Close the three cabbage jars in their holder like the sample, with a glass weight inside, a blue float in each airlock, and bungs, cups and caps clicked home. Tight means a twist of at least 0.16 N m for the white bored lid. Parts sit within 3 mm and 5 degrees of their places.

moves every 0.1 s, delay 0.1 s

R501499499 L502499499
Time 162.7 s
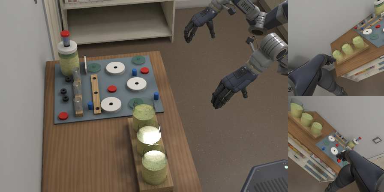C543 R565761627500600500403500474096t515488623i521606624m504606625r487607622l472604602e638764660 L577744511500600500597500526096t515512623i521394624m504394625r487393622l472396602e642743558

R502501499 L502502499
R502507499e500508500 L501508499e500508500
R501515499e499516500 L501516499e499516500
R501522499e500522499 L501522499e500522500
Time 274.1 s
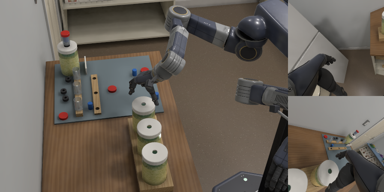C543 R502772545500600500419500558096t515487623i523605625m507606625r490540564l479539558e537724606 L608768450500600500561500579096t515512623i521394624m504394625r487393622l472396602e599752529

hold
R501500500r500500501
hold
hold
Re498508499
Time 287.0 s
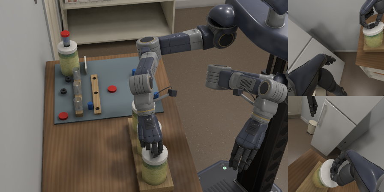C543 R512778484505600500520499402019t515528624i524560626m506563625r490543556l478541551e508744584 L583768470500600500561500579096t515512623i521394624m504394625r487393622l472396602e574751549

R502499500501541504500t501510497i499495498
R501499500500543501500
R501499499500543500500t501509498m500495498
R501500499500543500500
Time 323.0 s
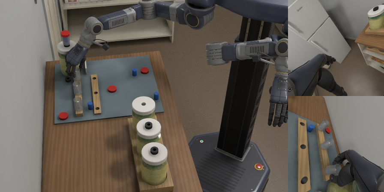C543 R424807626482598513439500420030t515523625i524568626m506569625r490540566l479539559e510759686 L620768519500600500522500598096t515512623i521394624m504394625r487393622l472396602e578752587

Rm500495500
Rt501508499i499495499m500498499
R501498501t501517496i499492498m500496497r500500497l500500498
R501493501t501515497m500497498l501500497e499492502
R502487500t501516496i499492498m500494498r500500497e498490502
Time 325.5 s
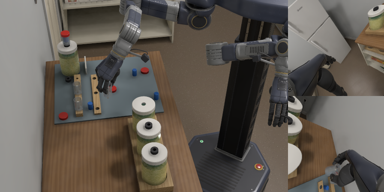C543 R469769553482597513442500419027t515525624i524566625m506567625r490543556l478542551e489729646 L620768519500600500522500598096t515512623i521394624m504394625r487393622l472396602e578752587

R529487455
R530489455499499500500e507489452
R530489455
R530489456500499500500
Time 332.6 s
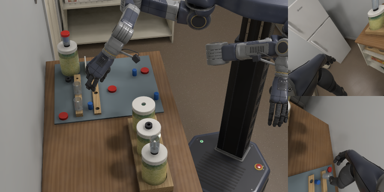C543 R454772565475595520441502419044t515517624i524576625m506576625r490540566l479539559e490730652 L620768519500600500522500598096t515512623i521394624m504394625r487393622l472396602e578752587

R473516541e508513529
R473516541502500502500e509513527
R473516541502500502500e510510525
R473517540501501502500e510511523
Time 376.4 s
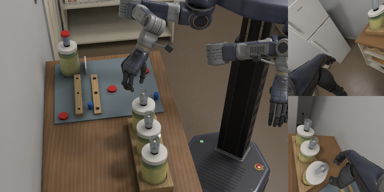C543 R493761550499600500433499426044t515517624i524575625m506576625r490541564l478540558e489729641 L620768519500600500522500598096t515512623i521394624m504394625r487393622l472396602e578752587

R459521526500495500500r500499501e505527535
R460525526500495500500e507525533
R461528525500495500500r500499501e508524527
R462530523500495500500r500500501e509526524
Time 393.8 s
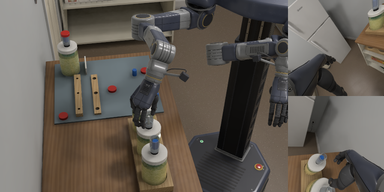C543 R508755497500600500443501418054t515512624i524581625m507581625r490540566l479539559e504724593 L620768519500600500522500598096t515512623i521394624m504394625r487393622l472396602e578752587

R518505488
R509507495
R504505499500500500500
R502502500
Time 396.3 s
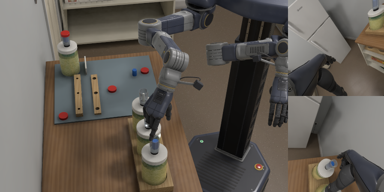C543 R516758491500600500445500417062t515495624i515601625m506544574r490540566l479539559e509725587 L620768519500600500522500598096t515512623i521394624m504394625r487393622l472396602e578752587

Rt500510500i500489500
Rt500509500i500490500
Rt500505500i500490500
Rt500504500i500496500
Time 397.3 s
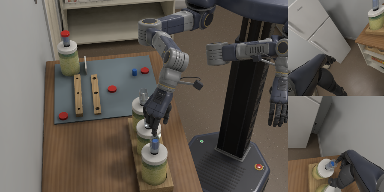C543 R516758491500600500445500417034t515513625i515580626m506543574r490541566l479539559e509725587 L620768519500600500522500598096t515512623i521394624m504394625r487393622l472396602e578752587

Rt500499500i500502500r500500501l500500501
Rm500500502
Ri500502500r500500501
hold
R501502501
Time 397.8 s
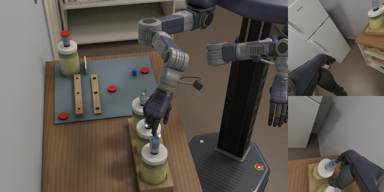C543 R516758491500600500445500417035t515513625i515581625m506544574r490540566l479539560e509725587 L620768519500600500522500598096t515512623i521394624m504394625r487393622l472396602e578752587

R502506502
R502509503
R501509502
R501509501
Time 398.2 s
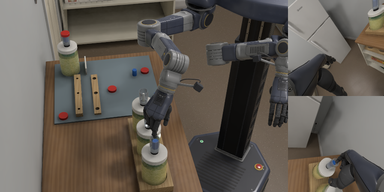C543 R516761491500600500445500417035t515513625i515581625m506544574r490540566l479539560e508727587 L620768519500600500522500598096t515512623i521394624m504394625r487393622l472396602e578752587

R502508501
R501504501
R499501501
R498501502
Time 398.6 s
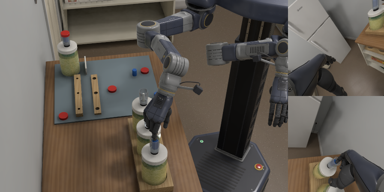C543 R516764491500600500445500417035t515513625i515581625m506544574r490540566l479539560e508728588 L620768519500600500522500598096t515512623i521394624m504394625r487393622l472396602e578752587

R497501502
hold
R498501501
R500500501
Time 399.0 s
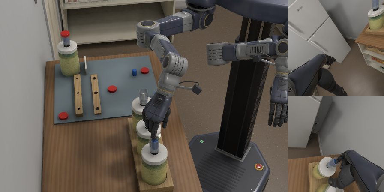C543 R516764491500600500445500416034t515513625i515580625m506544574r490540566l479539560e507729588 L620768519500600500522500598096t515512623i521394624m504394625r487393622l472396602e578752587

R501497501i500501500
R502494501
R502490501
R503487501
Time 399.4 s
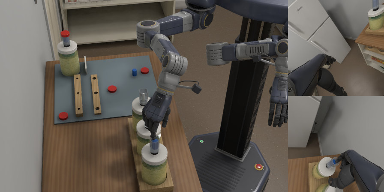C543 R515762492500600500445500417035t515513625i515581625m506544574r490540566l479539560e508728588 L620768519500600500522500598096t515512623i521394624m504394625r487393622l472396602e578752587

R504485500
R503489500e504492497
R502495501
R501498501
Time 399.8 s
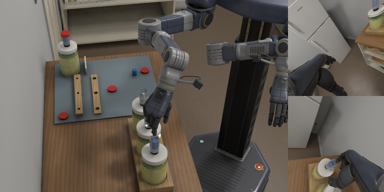C543 R516758491500600500445500417035t515513625i515581625m506544574r490540566l479539560e509725587 L620768519500600500522500598096t515512623i521394624m504394625r487393622l472396602e578752587

hold
hold
R501505501
R501510501
R501511501
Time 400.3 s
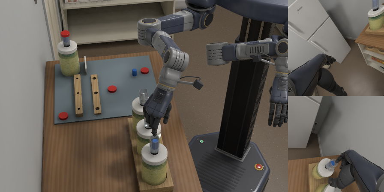C543 R516759491500600500445500417035t515513625i515581625m506544574r490540566l479539560e509725587 L620768519500600500522500598096t515512623i521394624m504394625r487393622l472396602e578752587

R501509501
R501508501
R501507501
R500503502
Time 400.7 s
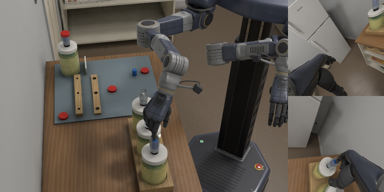C543 R516763491500600500445500417035t515513625i515581625m506544574r490540566l479539560e508728588 L620768519500600500522500598096t515512623i521394624m504394625r487393622l472396602e578752587

R499500503
R499500504
R499500503
hold
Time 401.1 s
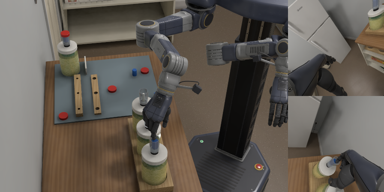C543 R516764492500600500445500417035t515513625i515581625m506544574r490540566l479539560e507728589 L620768519500600500522500598096t515512623i521394624m504394625r487393622l472396602e578752587

Ri500499500
R502497500
R502495500
R502491500
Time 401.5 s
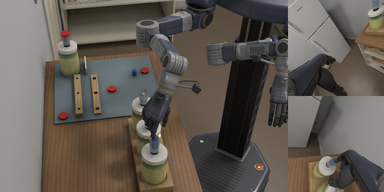C543 R516763492500600500445500417035t515513625i515581625m506544574r490540566l479539560e507728589 L620768519500600500522500598096t515512623i521394624m504394625r487393622l472396602e578752587

R502488500
R502486500
R502487500
R502492500
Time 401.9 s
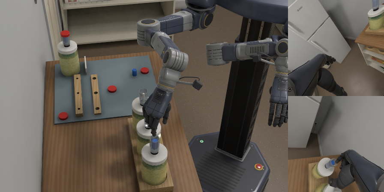C543 R516758492500600500445500417035t515513625i515580625m506544574r490540566l479539560e508726588 L620768519500600500522500598096t515512623i521394624m504394625r487393622l472396602e578752587

R502497500
hold
hold
R495494505e498495503
R489489510e494493509
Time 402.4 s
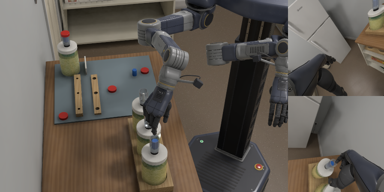C543 R516757492500600500445500417035t515513625i515580625m506544574r490540566l479539560e509726587 L620768519500600500522500598096t515512623i521394624m504394625r487393622l472396602e578752587

R479492517500501500500e488497515
R470498524500502500500e482502522
R462505529500502500500e478505530
R459509532500502500500
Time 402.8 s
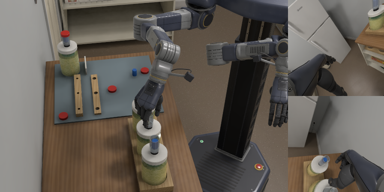C543 R507755498500600500443500418035t515513625i515580625m506544574r490540566l479539560e503724595 L620768519500600500522500598096t515512623i521394624m504394625r487393622l472396602e578752587

R458512533500503500500
R459513532500503500500
R459515532500502500500e485512533
R459516532500502500500e488510531
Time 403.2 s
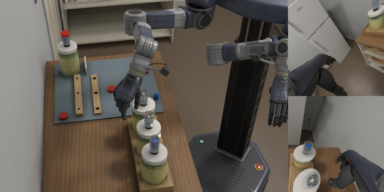C543 R488760512500600500440500420035t515513625i515580625m506544574r490540566l479539560e494729610 L620768519500600500522500598096t515512623i521394624m504394625r487393622l472396602e578752587

R460517532500502500500
R460517531500503500500
R460518530
R461520531501502500500e497513525
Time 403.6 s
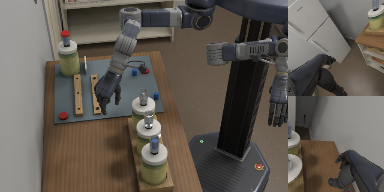C543 R470768526500600500438500422035t515513625i515580625m506544574r490540566l479539560e489735624 L620768519500600500522500598096t515512623i521394624m504394625r487393622l472396602e578752587

R461520531500503501500e497511522
R462520530500503501500e499513521
R462522530500502500500e500514518
R462523529500502500500
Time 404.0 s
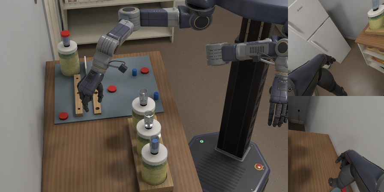C543 R452777540500600500435500424035t515513625i515580625m506544574r490540566l479539560e488741635 L620768519500600500522500598096t515512623i521394624m504394625r487393622l472396602e578752587

R462525529500503500500
R463525529
R464527528500502501500
R465528528500503501500e502512503
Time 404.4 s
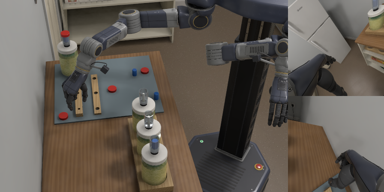C543 R434788552501600500432500426035t515513625i515580625m506544574r490540566l479539560e489748640 L620768519500600500522500598096t515512623i521394624m504394625r487393622l472396602e578752587

R468531526e502511499
R471532523500502501500
R479531517
R486527512
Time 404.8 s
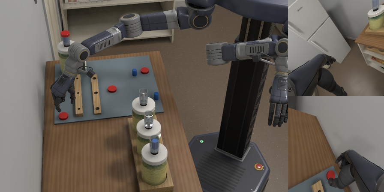C543 R419802564500600500430500429035t515513625i515580625m506544574r490540566l479539560e490753640 L620768519500600500522500598096t515512623i521394624m504394625r487393622l472396602e578752587

R493518507
R499510502
R501504500
R501501501500501500500
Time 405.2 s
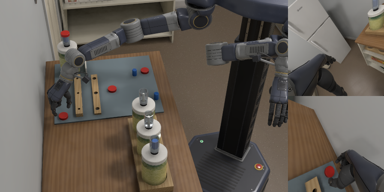C543 R415811567500600500430500429035t515513625i515580625m506544574r490540566l479539560e491757638 L620768519500600500522500598096t515512623i521394624m504394625r487393622l472396602e578752587

hold
R502499500
R502499500
hold
hold
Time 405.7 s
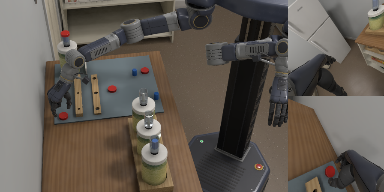C543 R415812567500600500429500429035t515513625i515580625m506544574r490540566l479539560e491758637 L620768519500600500522500598096t515512623i521394624m504394625r487393622l472396602e578752587

hold
R502498500
R503498500
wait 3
Ri500501500
Rt500498500i501504501m500500504
Rt500490501i503511501m499504521
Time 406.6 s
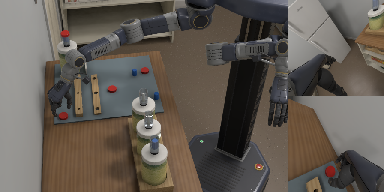C543 R415812567500600500429500429035t515512625i515581625m506544575r490540566l479539560e491758638 L620768519500600500522500598096t515512623i521394624m504394625r487393622l472396602e578752587

Rt501485501i505519500m499526543
Rt500481499i506520498m500552544
Rt500486498i505512498m501551526
Rt500491498i503505499m501532507
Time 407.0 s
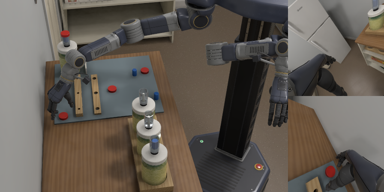C543 R415812567500600500429500429083t515494625i521603625m505580624r490540566l479539560e491758638 L620768519500600500522500598096t515512623i521394624m504394625r487393622l472396602e578752587

Rm501516499
Ri501501500m500509500
Rt500505501i501496501m500495500
R501502501t500513501i500488501m500488500
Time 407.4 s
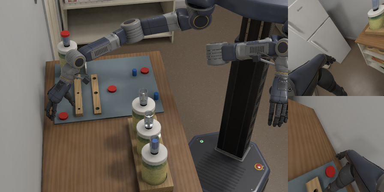C543 R415812567500600500429500429096t515488623i524605625m506605625r490540566l479539560e491758638 L620768519500600500522500598096t515512623i521394624m504394625r487393622l472396602e578752587

R501506501t500515501i500487501
R502509500t500512500i500490500m500488500
R502510500t499512500i500491499m500488500
R502508501t499506500i500490500m500490500
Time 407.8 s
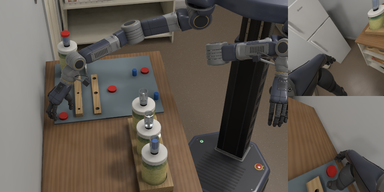C543 R415815567500600500429500430069t515505624i524590626m506588625r490540566l479539560e491759637 L620768519500600500522500598096t515512623i521394624m504394625r487393622l472396602e578752587

R502505501t500505500i500496500
Rt501500500m500499500
Rt500505500i500499500m500498500r500500498l500500499
R501499500t500502500i500497500m500499500r500500499l501500500
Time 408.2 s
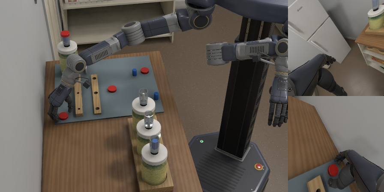C543 R415818567500600500429500429057t515511625i524584626m506581625r490540566l478539560e492761637 L620768519500600500522500598096t515512623i521394624m504394625r487393622l472396602e578752587

Rt500503500i500498500m500498500
Rt500499500i500499500m500501500r500500501
Rt500499500
Rt500503500i500496500m500495500
R502500500t500505500i500495500m500495500
R502501500i500495500m500495500
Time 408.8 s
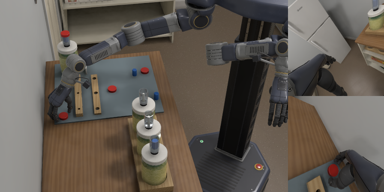C543 R415818567500600500429500429052t515513625i524580626m506580625r490540566l479539560e492760636 L620768519500600500522500598096t515512623i521394624m504394625r487393622l472396602e578752587

Rt500504500i500494500m500495500
R502499501t500504500i500494500m500495500
Rt500504500i500494500m500495500
Rt500505500i500494500m500495500
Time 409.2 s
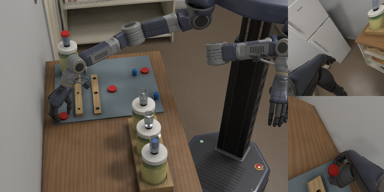C543 R415818567500600500429500429039t515519625i524573626m506572625r490540566l479539560e492761636 L620768519500600500522500598096t515512623i521394624m504394625r487393622l472396602e578752587

Rt500501500i500498500m500499500
Rt500509498i500496498m500496498r500500499l500500499
Rt501518496i499492498m500493497r500500497l500500497
R502498500t502523494i499489497m500490496
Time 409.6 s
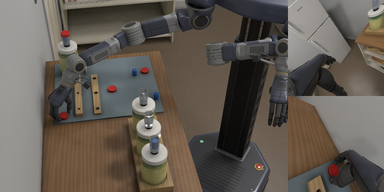C543 R415818567500600500429500429036t515519625i524570626m506570626r490540566l479539560e492761636 L620768519500600500522500598096t515512623i521394624m504394625r487393622l472396602e578752587

R504493499r500500497l500500497
R506486497t502522494i498488497m500489496r500500497
R512480492500499500500m500489497r500500497l501501498e497490505
R518476486t502521495r500500497l501501498
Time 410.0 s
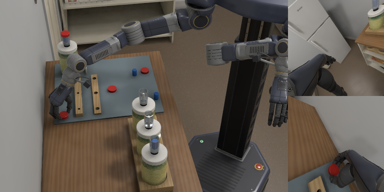C543 R416816566500600500429500429033t515521624i524570625m506570625r490540562l479540556e491760637 L620768519500600500522500598096t515512623i521394624m504394625r487393622l472396602e578752587

R525472480500498500500
R531470475r500501497l500500498
R534470473500498500500
R535471472500498500500l500500498e497485495
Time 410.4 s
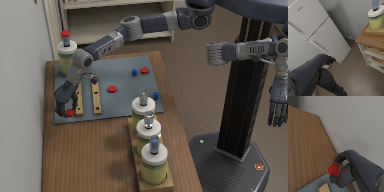C543 R426804558500600500431500428033t515521624i524569625m506570625r491540559l479540554e490755640 L620768519500600500522500598096t515512623i521394624m504394625r487393622l472396602e578752587

R535472471500498500500e497484491
R535473471500498500500r499501499l500501499e498487487
R536474470500498499500e499487484
R536474470500498499500e499485481
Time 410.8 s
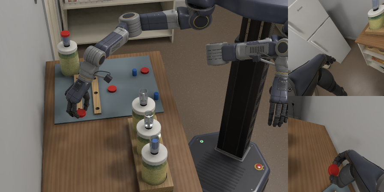C543 R440793545499600500433500426033t515521624i524569625m506570625r490541557l479541552e489749637 L620768519500600500522500598096t515512623i521394624m504394625r487393622l472396602e578752587

R537475470500497500500m500489496r500501499l500501499e500487479
R537476471500497500500e501487477
R537476470500498500500e502484474
R537477470500498500500
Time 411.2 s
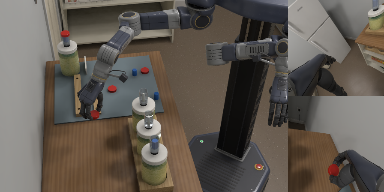C543 R456782532500600500436500423033t515521624i524569625m506570625r490542556l478542551e489743628 L620768519500600500522500598096t515512623i521394624m504394625r487393622l472396602e578752587

R537477470500498500500
R537477470500498500500
R538478470500497500500e509485469
R538479469500497500500e512484469
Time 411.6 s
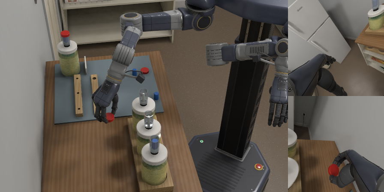C543 R472772518500600500438500422033t515521624i524569625m506570625r490542556l478542551e491737616 L620768519500600500522500598096t515512623i521394624m504394625r487393622l472396602e578752586

R537480469500498500500e515486467
R538482469500498500500e518489465
R538480469499498500500e520487465
R539482469499498500500e522489467
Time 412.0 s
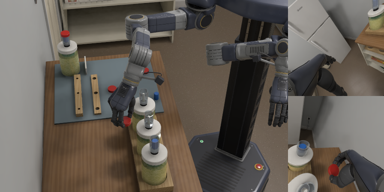C543 R488764504500600500441500419033t515521624i524569625m506570625r490542556l478542551e497730602 L620768519500600500522500598096t515512623i521394624m504394625r487393622l472396602e578752587

R539484469500498500500e526489467
R537487470500498501500
R532493475500498501500
R525499480500498500500
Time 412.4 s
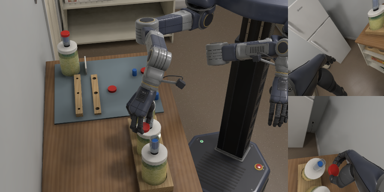C543 R504757490500600500443500418033t515521624i524569625m506570625r490542556l478542551e508725588 L620768519500600500522500598096t515512623i521394624m504394625r487393622l472396602e578752587

R516503488
R508505495
R503504499
R501502500499500500500
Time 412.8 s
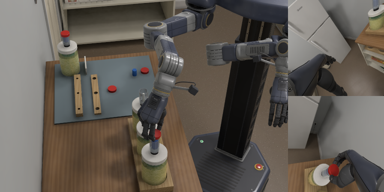C543 R512758484500600501445501417033t515521624i524569625m506570625r490542556l478542551e514726582 L620768519500600500522500598096t515512623i521394624m504394625r487393622l472396602e578752587

hold
hold
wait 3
R500500502
hold
